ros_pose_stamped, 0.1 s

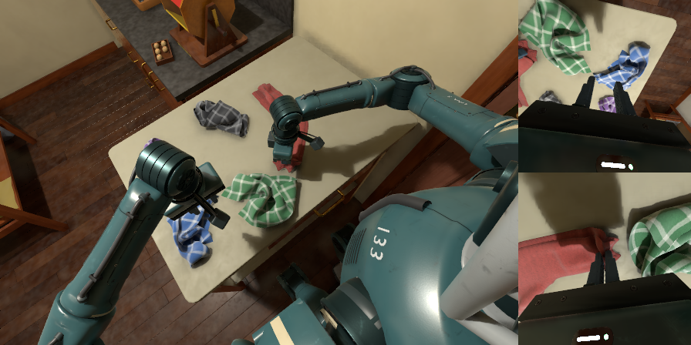R 428 -24 864, 0 1 -100, -70 72 1, 5. L 377 232 1014, 10 0 -99, 0 100 0, 35. Base. Camera 146 188 1505, 41 -17 -90, -56 -83 -9
right_pose: {position: {x: 0.4279, y: -0.0237, z: 0.8637}, orientation: {x: -0.375, y: 0.927, z: 0.004, w: 0.000}}
right_gripper: {position: 0.0048}
left_pose: {position: {x: 0.3766, y: 0.2323, z: 1.0142}, orientation: {x: -0.001, y: 0.999, z: 0.000, w: 0.051}}
left_gripper: {position: 0.0345}
base: {forward: 0.0000, left: 0.0000, turn_left: 0.000}

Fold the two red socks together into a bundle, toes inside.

right_pose: {position: {x: 0.4326, y: -0.0285, z: 0.8767}, orientation: {x: -0.375, y: 0.927, z: 0.004, w: 0.000}}
right_gripper: {position: 0.0066}
left_pose: {position: {x: 0.3768, y: 0.2322, z: 1.0141}, orientation: {x: -0.001, y: 0.999, z: 0.000, w: 0.051}}
base: {forward: 0.0002, left: 0.0002, turn_left: 0.000}
